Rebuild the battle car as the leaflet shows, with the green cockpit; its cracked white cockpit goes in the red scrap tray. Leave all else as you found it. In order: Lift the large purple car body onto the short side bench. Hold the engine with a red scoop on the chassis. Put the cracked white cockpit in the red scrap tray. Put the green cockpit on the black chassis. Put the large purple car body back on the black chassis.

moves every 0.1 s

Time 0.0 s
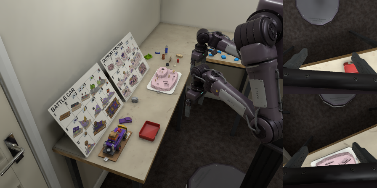C539 R582694547500600500434500425110e656656500 L564698465500600500434500425110e606645385

R501499500 L501499500
B501500503
B503499509
L501500499 B506497519
B510496528
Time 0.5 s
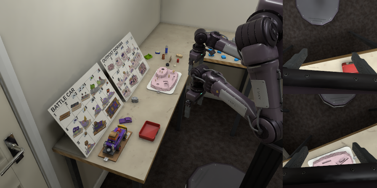C539 R578693546500600500437500423110e654656502 L563698463500600500437500422110e608645385

B513496537
B515495545
B518494553
B520493560
B522493566
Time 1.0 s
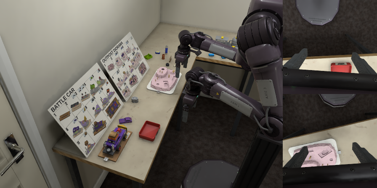C539 R555694541500600500453500412110e640656512 L557698457500600500453500412110e615645389

R501500499 B524493571
B525492575
B526492578
B527492579
B527492580
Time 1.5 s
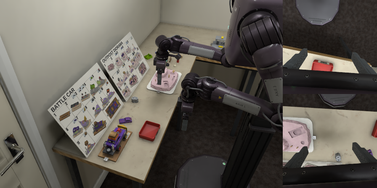C539 R524694525500600500481500402110e614656521 L550698444500600500481500402110e626645396

B527491580
B526491578
B525492575
B524493572
B523493567
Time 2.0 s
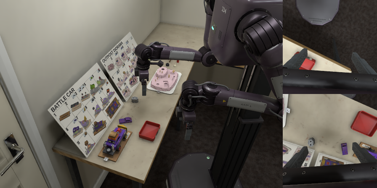C539 R500694501500600500509500400110e587656523 L548698431500600500510500400110e635644407

B521493560
B518494554
B515495547
R502499501 B513495539
B510496530
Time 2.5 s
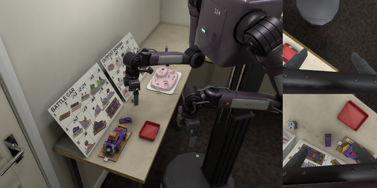C539 R489694482500600500527500404110e569656520 L548698422500600500528500404110e638644415

B507498520
B504499511
hold
hold
hold
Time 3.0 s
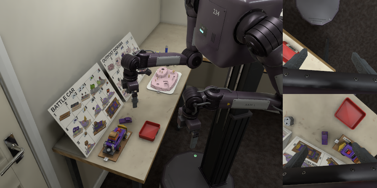C539 R487694479500600500530500405110e565656518 L548698421500600500530500405110e639644416

B503499505
B512498518
B523496535
B530495546
B530495546
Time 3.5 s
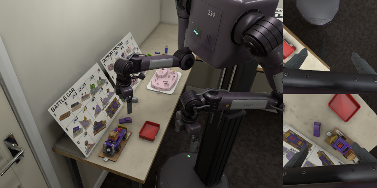C539 R478694465500600500541500409110e553656514 L545698414500600500541500409110e635645419

B523497534
B510499516
hold
hold
hold
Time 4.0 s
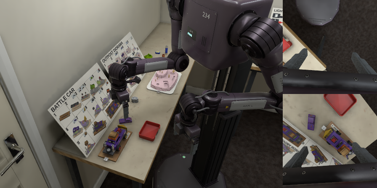C539 R476693460500600500545500410110e546656510 L545698412500600500545500411110e635644420

hold
hold
hold
hold
hold
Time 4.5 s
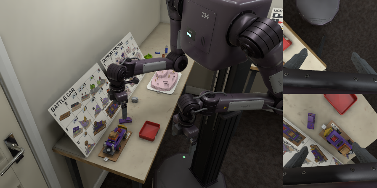C539 R474694459500600500544500410110e545656510 L543698411501600500545500411110e633645421

hold
R501499502500502500500 L498498502500501501500
R499500502500505500500 L492498502500502502500
R499501504500509500500 L487497504500504503500
R500500505500512500500 L484496506499506504500
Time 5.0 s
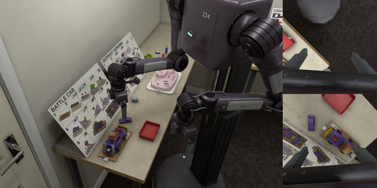C539 R474694460500600500535500406110e545656511 L540697412497600500541501409110e632646421

R502499507500514500500 L482495508499507506500
R503499509500516500500 L481494509500507506500
R503499510500516501500 L480493509500507506500
R503499510500516501500 L478493509500508507500
R503499510500517500500 L478494508500508507500
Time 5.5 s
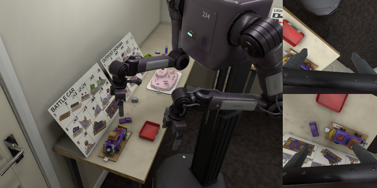C539 R475694465500600500506500400110e547656515 L528694417485599501527505404110e627648420

R503499511500517500500 L479494508499507506500
R503499511500516500500 L478493508499507507500
R504499511499516500500 L479493508500508507500
R505499512500517500500 L480493509500508506500
R504499512500517500500 L480493509499507506500
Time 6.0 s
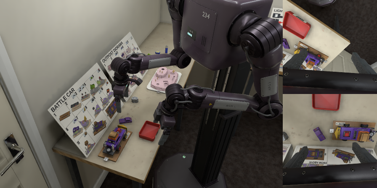C539 R477693471500600500474500404110e551656519 L516691421474597502512506401110e621651421

R504499513500516500500 L479493509499507507500
R504498513500516500500 L478493510500508507500
R505498514500516500500 L479493510500508506500
R506498515500517500500 L479494509500507506500
R506497515500517500500 L479493509500508507500
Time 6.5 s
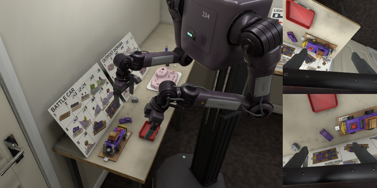C539 R479693478500600500445500417110e555655524 L504688426464593506497506400110e613653423

R505496516500516500500 L479493509500508507500
R506496517500516500500 L479493509499507507500
R506497518500517500500 L480493509499507506500
R507497518501517500500e511497506 L481494509500508506500
R507496518501516500500 L480493509500508507500
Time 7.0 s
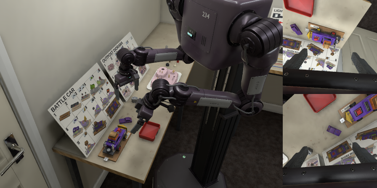C539 R482691488500600500421500438110e560654528 L492684431454588512482504402110e606654428

R507495520500516500500 L480493509500508507500
R507495520500516500500 L481493508500507506500
R507496518500515500500 L483494508500506506500
R507496516500513500500 L484494507499506505500
R506497512500509500500 L488495505499504504500
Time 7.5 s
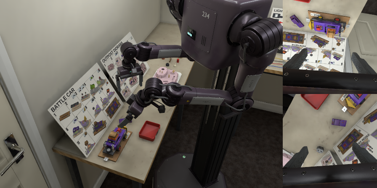C539 R485689498500600499408500462110e567652530 L481681435447583517469500405110e599655434

R504498508501506500500 L492496503500503503500
R503499504
R502499502500501501500 L500499500
hold
R501499500500500500500
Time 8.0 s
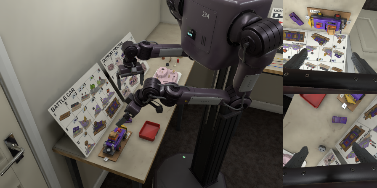C539 R485688500499600500406499466110e569651531 L480681436446582518468500405110e597654435

hold
R501500499
hold
hold
R502499500 L502499500
L503499500
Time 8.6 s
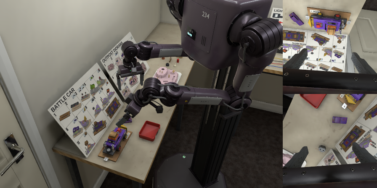C539 R485689499500600500406500466110e569651531 L480681435446582518468500405110e597654435

R502499499
hold
hold
hold
R501501500 L501501500
R501507500e499508499 L501507500e499508501
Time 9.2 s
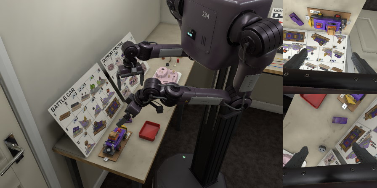C539 R485689499500600500406500466110e569651531 L480681436446582518468500405110e598654435

R502515500e499517499 L501515500e499517501
R501521500e500522500 L502522500e500521501
R501525500e500521500 L501525500e501521499
R501523500e500521500 L501523500e500521499
R501521500e500521500 L501521500e499521500
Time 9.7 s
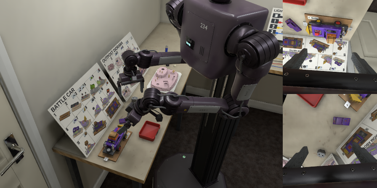C539 R486702499500600500406500466110e569661531 L480694436446582518468500405110e598665434

R501520500e499521500 L501520500e499520501
R501519500e499521500 L501519499e499520501
R501517500e499521500 L501517499e499520500
R501513500e498521499 L501513500e498520501
R501506500 L502506500
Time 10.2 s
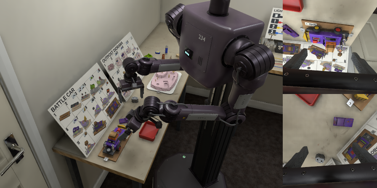C539 R485711499500600500406500466110e569672531 L480703435446582518468500405110e598676435

hold
hold
hold
hold
hold
Le498503493
